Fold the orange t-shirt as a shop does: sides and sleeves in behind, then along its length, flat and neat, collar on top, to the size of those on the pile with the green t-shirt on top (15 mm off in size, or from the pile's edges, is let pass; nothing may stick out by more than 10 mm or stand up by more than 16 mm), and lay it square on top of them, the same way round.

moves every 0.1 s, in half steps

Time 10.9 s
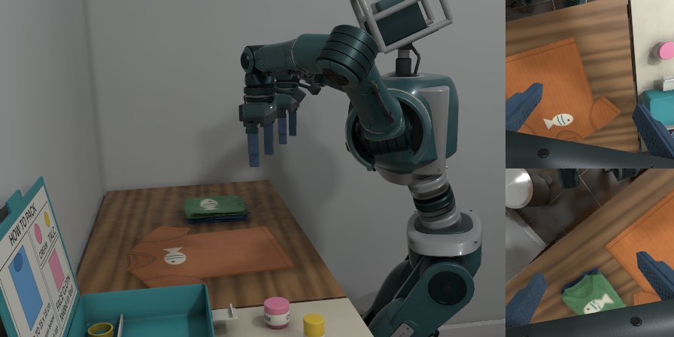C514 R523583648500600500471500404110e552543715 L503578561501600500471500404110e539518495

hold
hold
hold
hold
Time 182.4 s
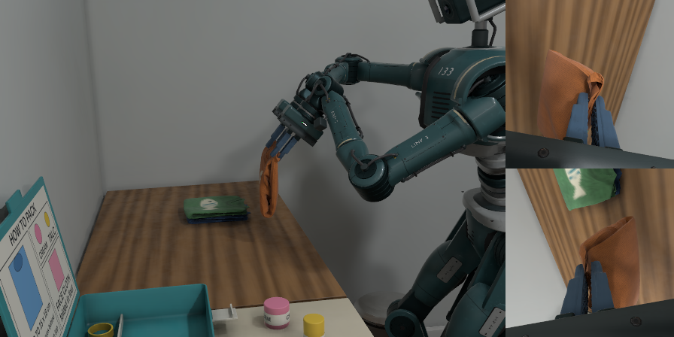C514 R508588644436577497576564503006e576542712 L511589615436577498423436497006e562588554

B528511438
B531512431
B533512427
B533512427
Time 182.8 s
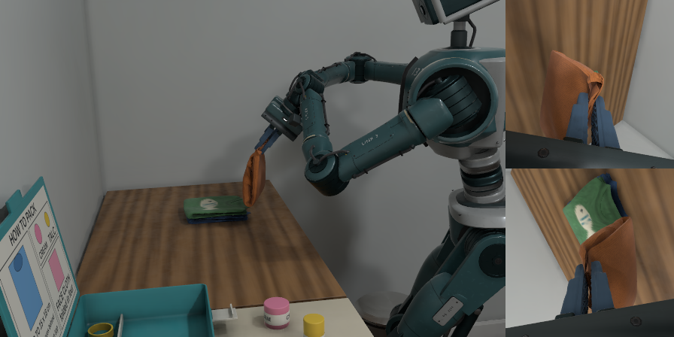C514 R505588668437577511576564487006e585542720 L501589639437577511424436513006e540588568

B532512429
B529511435
B525510443
B520508454
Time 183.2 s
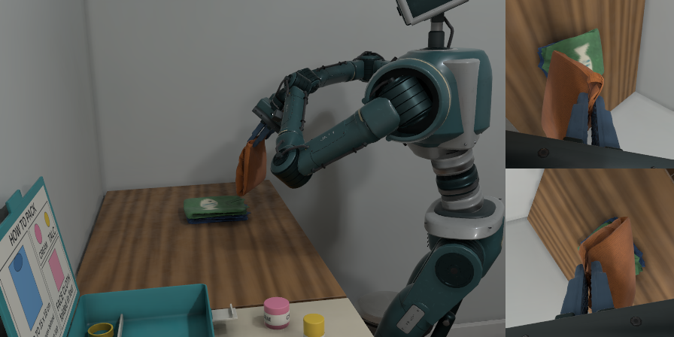C514 R506588690440577522572564473006e595542726 L498589663440577523428436527006e521588586

B515506467
B509503481
hold
hold
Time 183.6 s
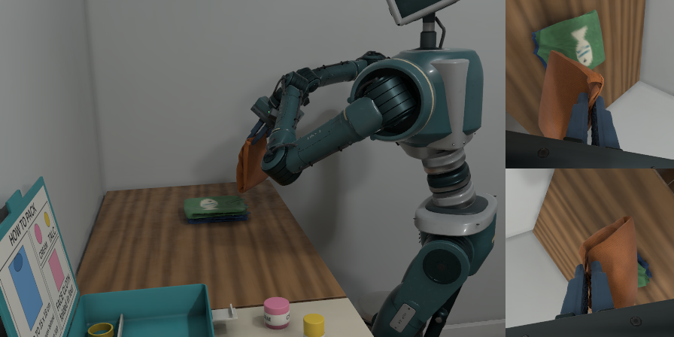C514 R507588696441577525570564470006e599542728 L497589669441577526429436530006e516588593

hold
hold
hold
hold
